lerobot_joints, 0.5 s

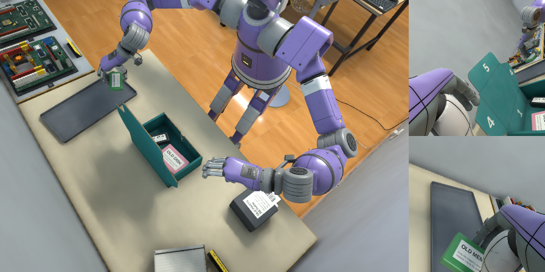R joints 64 65 -44 125 37 -97 81, 467 -314 121, 0 0 -100, 81 -59 0, 46, tips 15 15 125, 21 75 125, 4 75 125, -13 75 122. L joints 64 60 -19 93 116 -71 -49, 516 255 250, 20 -42 -88, -38 80 -47, 61, tips 15 -9 124, 21 -85 126, 4 -85 125, -13 -85 122. Torso joints 454. Base. Camera 799 361 960, -42 -27 -87, -68 73 10
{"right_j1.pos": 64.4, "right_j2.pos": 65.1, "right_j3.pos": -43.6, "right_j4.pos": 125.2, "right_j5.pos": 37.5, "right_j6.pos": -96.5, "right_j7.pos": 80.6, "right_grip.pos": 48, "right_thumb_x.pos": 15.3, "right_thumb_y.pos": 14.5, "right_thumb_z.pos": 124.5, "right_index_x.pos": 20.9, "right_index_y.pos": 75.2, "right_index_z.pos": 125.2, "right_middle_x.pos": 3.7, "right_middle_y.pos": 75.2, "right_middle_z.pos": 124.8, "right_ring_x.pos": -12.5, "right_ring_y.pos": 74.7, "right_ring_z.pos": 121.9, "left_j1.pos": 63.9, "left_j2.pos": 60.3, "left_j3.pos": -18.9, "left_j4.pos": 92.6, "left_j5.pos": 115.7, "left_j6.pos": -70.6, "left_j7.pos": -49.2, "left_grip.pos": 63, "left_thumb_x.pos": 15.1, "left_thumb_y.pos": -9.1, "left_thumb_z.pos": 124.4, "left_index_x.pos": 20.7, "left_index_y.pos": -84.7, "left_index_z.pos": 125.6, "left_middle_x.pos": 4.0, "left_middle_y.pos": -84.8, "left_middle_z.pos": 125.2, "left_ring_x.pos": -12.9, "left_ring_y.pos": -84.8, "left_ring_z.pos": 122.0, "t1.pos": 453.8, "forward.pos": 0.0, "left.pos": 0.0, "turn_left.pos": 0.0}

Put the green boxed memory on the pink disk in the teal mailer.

{"right_j1.pos": 70.7, "right_j2.pos": 52.4, "right_j3.pos": -49.2, "right_j4.pos": 126.7, "right_j5.pos": 36.4, "right_j6.pos": -96.2, "right_j7.pos": 68.9, "right_grip.pos": 32, "right_thumb_x.pos": 15.6, "right_thumb_y.pos": 26.6, "right_thumb_z.pos": 122.6, "right_index_x.pos": 20.9, "right_index_y.pos": 68.6, "right_index_z.pos": 124.2, "right_middle_x.pos": 3.9, "right_middle_y.pos": 72.2, "right_middle_z.pos": 124.3, "right_ring_x.pos": -12.2, "right_ring_y.pos": 72.3, "right_ring_z.pos": 121.8, "left_j1.pos": 63.9, "left_j2.pos": 60.4, "left_j3.pos": -18.9, "left_j4.pos": 92.7, "left_j5.pos": 115.7, "left_j6.pos": -70.5, "left_j7.pos": -49.2, "left_grip.pos": 63, "left_thumb_x.pos": 15.1, "left_thumb_y.pos": -8.9, "left_thumb_z.pos": 124.3, "left_index_x.pos": 20.7, "left_index_y.pos": -84.9, "left_index_z.pos": 125.6, "left_middle_x.pos": 4.0, "left_middle_y.pos": -84.4, "left_middle_z.pos": 125.3, "left_ring_x.pos": -12.9, "left_ring_y.pos": -85.0, "left_ring_z.pos": 122.0, "t1.pos": 453.7, "forward.pos": 0.1, "left.pos": 0.0, "turn_left.pos": 0.0}
